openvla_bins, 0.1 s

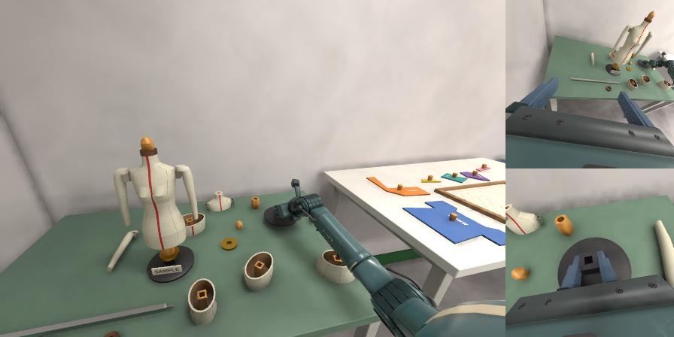R 112 168 800, -31 28 91, 92 -15 36, 29. L -503 191 68, 5 7 100, 100 -7 -5, 110. Base. Head -27 22. Camera 1226, 0 -93 -38

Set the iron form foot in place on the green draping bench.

128 131 135 128 128 128 39 128 128 128 128 128 128 255 128 128 128 128 128
